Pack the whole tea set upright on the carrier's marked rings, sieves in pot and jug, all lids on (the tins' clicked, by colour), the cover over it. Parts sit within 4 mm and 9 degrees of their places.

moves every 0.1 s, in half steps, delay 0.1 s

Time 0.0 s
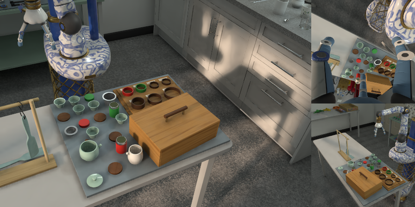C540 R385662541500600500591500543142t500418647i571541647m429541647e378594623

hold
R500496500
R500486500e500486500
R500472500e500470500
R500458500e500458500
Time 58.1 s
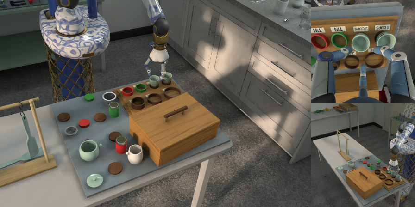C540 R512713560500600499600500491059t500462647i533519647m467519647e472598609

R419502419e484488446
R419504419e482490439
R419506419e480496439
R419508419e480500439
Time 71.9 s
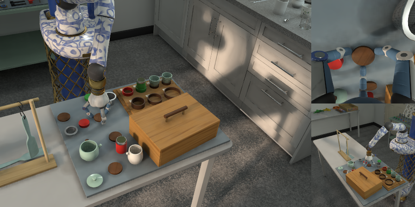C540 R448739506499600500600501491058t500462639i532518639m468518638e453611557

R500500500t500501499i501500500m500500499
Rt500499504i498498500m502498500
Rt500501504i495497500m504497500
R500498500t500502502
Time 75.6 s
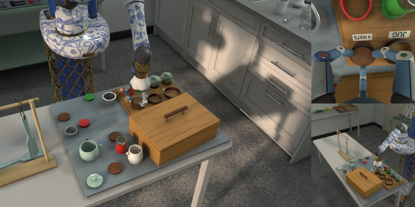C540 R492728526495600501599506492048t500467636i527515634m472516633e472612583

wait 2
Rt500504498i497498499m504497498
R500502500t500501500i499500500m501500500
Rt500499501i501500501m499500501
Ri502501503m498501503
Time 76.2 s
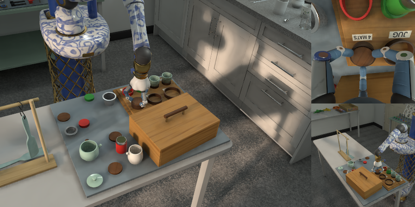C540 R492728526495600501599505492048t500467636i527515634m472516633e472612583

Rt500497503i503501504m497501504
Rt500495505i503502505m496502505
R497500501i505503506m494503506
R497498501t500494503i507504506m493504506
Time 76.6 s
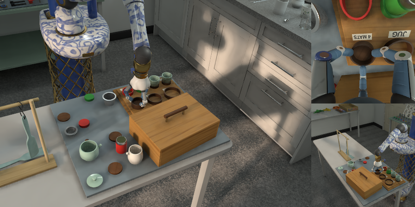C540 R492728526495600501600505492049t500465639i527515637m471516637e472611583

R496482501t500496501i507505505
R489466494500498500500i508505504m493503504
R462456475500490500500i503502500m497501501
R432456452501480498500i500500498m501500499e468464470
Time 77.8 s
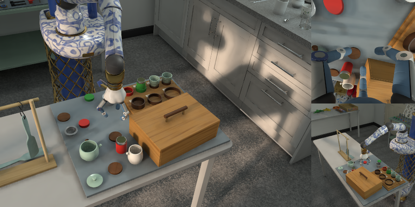C540 R468720488498600500593502537061t500461640i533519640m467519640e455612558

R507568439497478497500
R506564468497486497500
R506542487
R503520497499498497500
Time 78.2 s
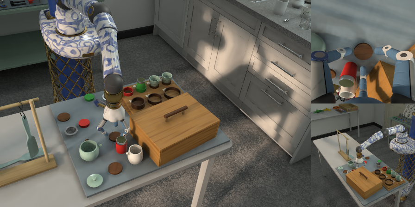C540 R469733477499600500587501550061t500461640i533519640m467519640e450631547

hold
R502500501
hold
hold
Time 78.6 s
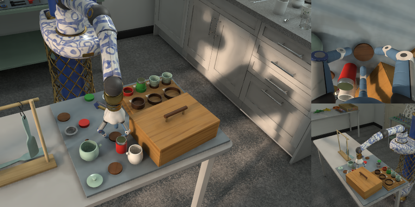C540 R469734477500600500586500551061t500461640i533519640m467519640e449633546

hold
R500516500
R502532501
R502528501
R502514501
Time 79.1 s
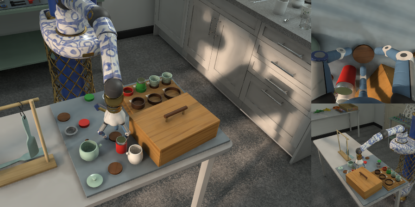C540 R470738477500600500586500551061t500461640i533519640m467519640e449636546

R500508500
hold
hold
Rt500504496i495497494m504497494
Rt500505495
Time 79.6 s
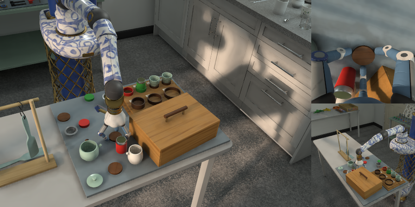C540 R470739477500600499586501551061t500462640i534520640m467519640e449637546

Ri495497494m504498494
Rt500502499i500499500m500501500
Rt500500503i497498500m503498500
Rt500502503i495497500m505497500
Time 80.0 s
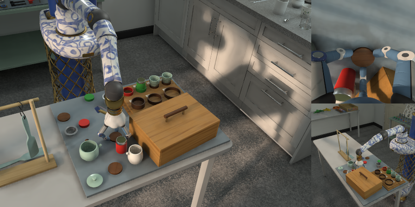C540 R470740477500600500586501550052t500465636i529517634m471517634e449638546

R500498500
Rt500504498i495497497m505497497
R502500501t500505497
R500496500
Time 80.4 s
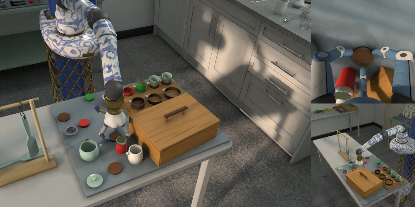C540 R470739477500600500586501550049t500465639i528516635m473516635e449637546

R500494500
R499494502t500505498i494497497m505497497
R499496502i493497497m506496497
R500494500t500505498i493496497
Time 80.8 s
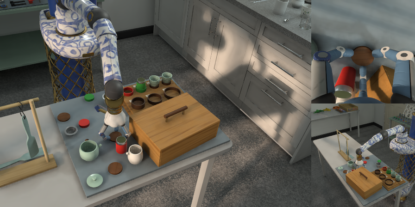C540 R470738477500600500586500550048t500467637i528515634m473515634e449636546

R496486505
R488476517
R476468541
R462468570e519406538
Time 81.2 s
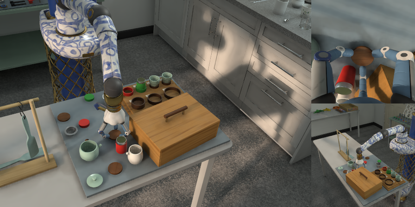C540 R468735479500600499586500550048t500466637i527515634m473515634e450627548

R457472591
R459474605
R477476608
R502476610
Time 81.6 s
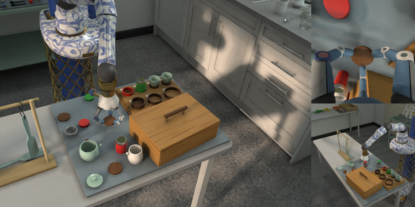C540 R461730495500600499587500550048t500466637i527515634m473515634e452611556

R531478603e527450566
R559482589e539472568
R582486569
R599490551t500506497m506497498
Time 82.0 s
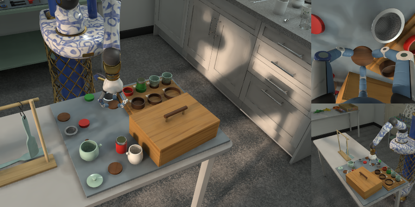C540 R466725516500600498587501550048t500466637i527515634m473515634e456599569

R602494536
R597500524
R573504514e530530523
R538510506
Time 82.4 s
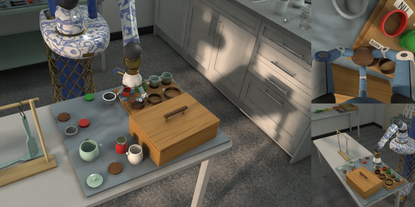C540 R487724525499600499587501550048t500467636i527516634m473515634e465602578

R512510502
R503504499
hold
hold
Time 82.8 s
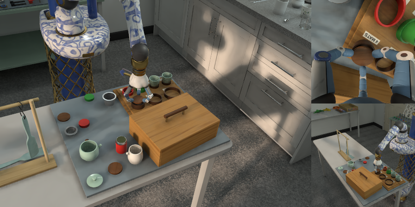C540 R492725525500600499586501550048t500467636i527516634m472515634e467605579

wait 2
R499502502497500501500
R501508503494500504500t500506497i494496498
R503510503493500508500
R503510503494500506500
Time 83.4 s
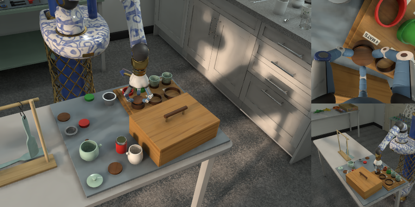C540 R492726526498600497586503550048t500467636i527516634m473515634e468606581

R500510500
R498510499
R500506500
hold
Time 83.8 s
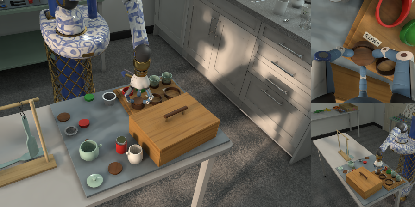C540 R492728526496600495586507550048t500467636i527516634m473516634e470608582

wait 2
Rt500504499i497498499m503498499
R500502500t500501500i499500500m501500500
Rt500499501i501500501m499500501
Ri502501502m498501502
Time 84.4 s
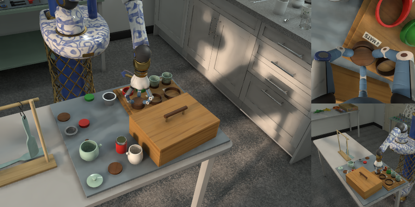C540 R492728526496600495586506550048t500467636i527516634m473516634e470608582

Rt500497503i503502504m498501504
Rt500496504i504502505m497502504
R499502502t500495504i505503507m495503506
R497498501i506504507m494503506
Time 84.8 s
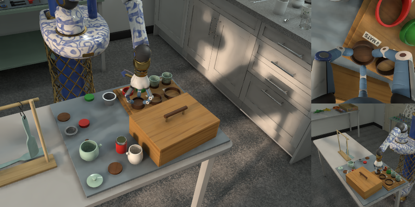C540 R492728526496600495586506550050t500465639i527516636m472516637e470608582

R494484500t500496501i507505506m494503505
R484470497500502500500t500499500i509505505m494503504
R451470488500512500500t500500501i506503502m500500499
R415482478501524498500t500501500i501500498m501500498e473468481
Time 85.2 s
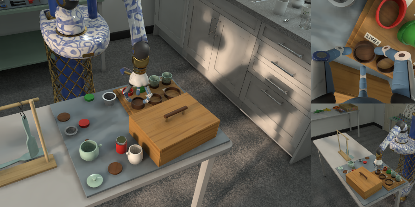C540 R490723525496600495587506549062t500461641i534520643m466519642e469605583

R396496472501532498500i499499498e468474470
R392502471501536498500t500500499i499499498e466482462
R396508472501538498500m499500500e465488459
R401510474501540498500e468492458
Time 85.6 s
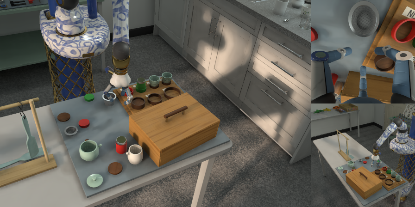C540 R468723520497600496596504527060t500462641i534519641m467519640e462599577

R405512475501540498500e468498458
R409512476501540498500e468500458
R407512476501540498500e466504457
R407512476503540499500
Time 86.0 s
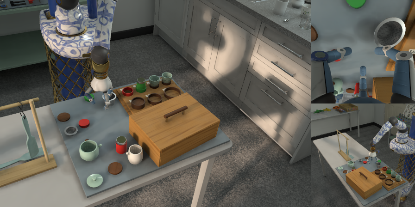C540 R448725515498600497600502497060t500462641i534519640m467519640e455598568

R405516475503540499500
R404516473501538498500
R397518473501538498500
R397520473501536498500e455524451
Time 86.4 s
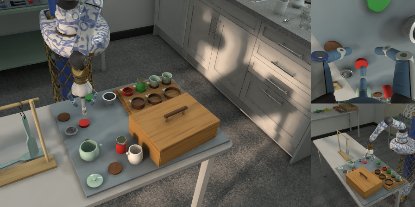C540 R427728509499600499595501469060t500462641i534519640m467519640e445599557

R405522475500530500500e458530455
R421522478500522500500
R449516488500512500500
R475510494
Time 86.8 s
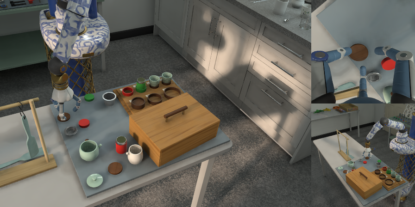C540 R409733505499600500587501451060t500462641i534519640m467519640e436604548

R494504498
hold
hold
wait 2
R500516500
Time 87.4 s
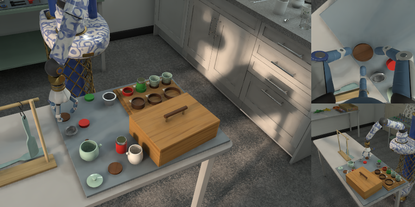C540 R407734504499600500587501450060t500462641i534519640m467519640e434605546

R500530500
R500526500
R500512500
R500506500
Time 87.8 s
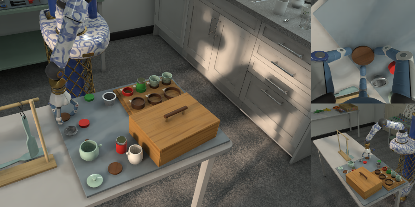C540 R407738504499600500587501450060t500462640i534519640m467519640e433608544

hold
Rm500501500
R500506500500500500500
Rt500502498i497498497m502499497
Rt500505494i495497494m504498494
R500504500500500500500m504497494
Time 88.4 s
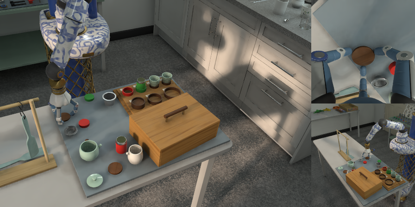C540 R407739504499600500587501450058t500463639i532518638m468518638e433609544

Ri496498495m504498495
Rt500501502i498499500m502499500
Rt500500504i496498501m504498501
Rt500501503
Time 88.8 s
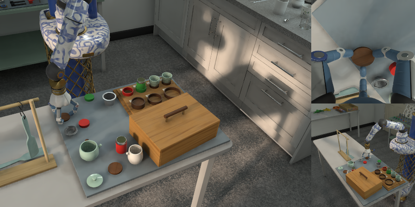C540 R407739504499600500587501450050t500466636i528516634m472516634e433609544

R502500501t500503499i495497497m505497497
R500500500
R500498500
R500496500t500505498
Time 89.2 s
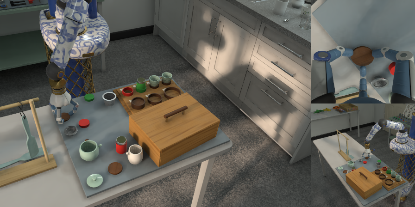C540 R407738504499600500587501450048t500466637i527516634m473516634e433609544

R500496500t500505498i495497498m505497498
R500494500m506496498
R500492500t500506497i494496497m506496497
R502490501
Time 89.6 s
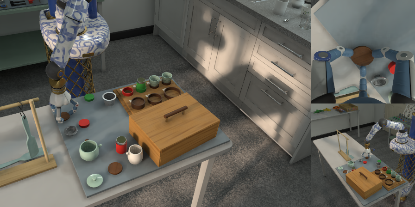C540 R407737504499600500587501450048t500466636i527516634m473516634e433608545

R513482504
R528472509
R562468516e544478538
R589470523e560480549
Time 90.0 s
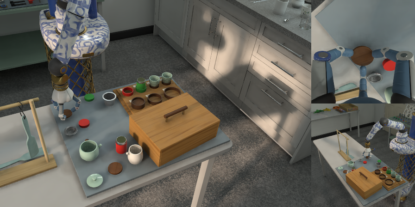C540 R412733505499600500587501450048t500466636i527516634m473516634e435605547

R604476528e564482555
R606480529e558488553
R610482530e559492557
R611484528e555496558
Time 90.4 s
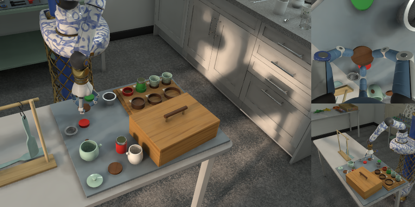C540 R434728511499600499587501450048t500466636i527516634m473516634e448601558

R610486530e551500557
R610486530e549504556
R609488527t500507497i495495498e546508553
R611490528e542514552
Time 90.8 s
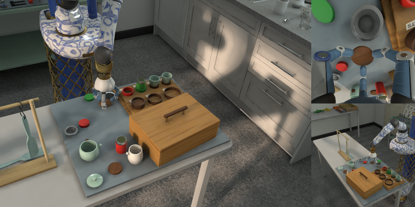C540 R457725517498600499587501450048t500466636i527516634m473516634e460601571

R609492527e539518549
R609494527m505495498e536520545
R603496526e532524538
R589502523e528528530
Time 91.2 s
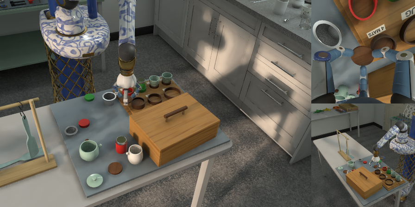C540 R481723523498600499587501450048t500466636i527516634m473516634e468605582

R560508516
R529510507
R508508503
hold
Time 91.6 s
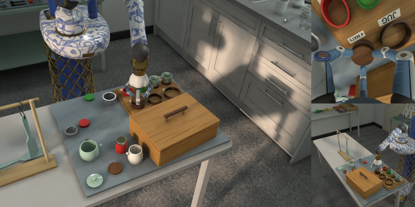C540 R492725525499600499587501450048t500466636i527516634m473516634e473610586

hold
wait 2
R500502500
R503506499501500503500
R503510499502500507500
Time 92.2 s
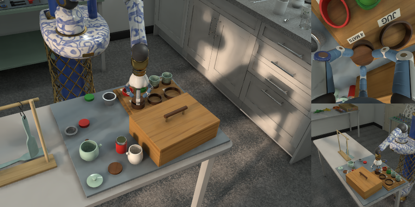C540 R492725525499600499587500450048t500466636i527516634m473516634e473610586

R502510501
R500512500
R500508500
hold
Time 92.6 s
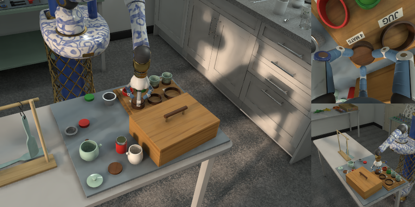C540 R492728525496600500587504450048t500466636i527516634m473516634e474613585

R500502500
Ri496495498m504495498
hold
Rt500504498i497498499m503497499
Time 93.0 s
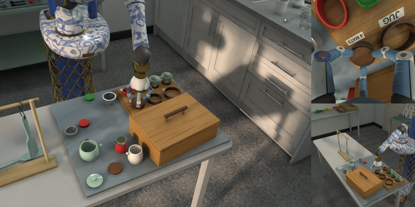C540 R492728525496600500587503450048t500467636i527515634m473516634e474614585

Rt500501500i499501500m501499500
R500502500t500499501i500502501m500500501
Rt500498502i501502502m499501502
Rt500497503i502502503m498501503
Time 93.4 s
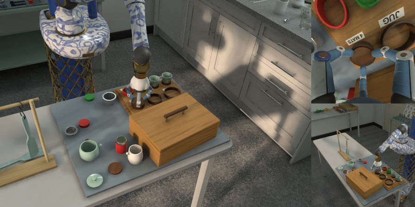C540 R492728525496600500587503450048t500467636i528515634m472516634e474613585

hold
Ri502502503
R500502500t500496502i503502503m497502503
R500492500i503503503
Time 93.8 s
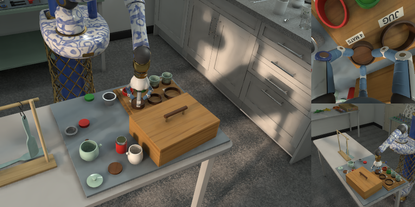C540 R492728525496600500587503450048t500466638i527515636m473515636e474613585

R498474499t500495500i504503502m497503502
R500452500t500498500
R500434500t500501499m499501499
R500436500i500500499
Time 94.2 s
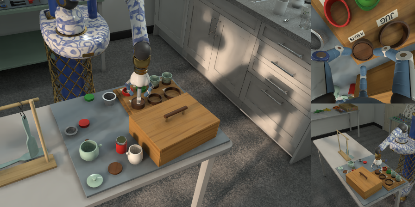C540 R492721525496600500587503450056t500462639i531518638m470518638e473610586

R499460502i500500499
R500482500e500496506
Rt500500499e503504503
hold
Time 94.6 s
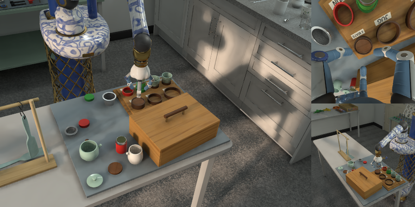C540 R492713525496600500587503450055t500464638i531517637m469518637e471604589

hold
B501499502
B503494509
B506486521
B510477534
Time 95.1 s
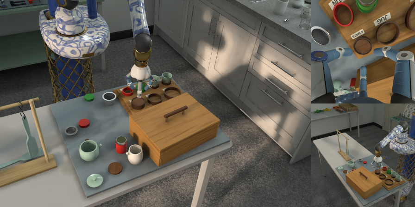C540 R493713526496600500588503452055t500464637i531518637m469518637e470605589

B515470546
B519464556
B522459564
B523454571
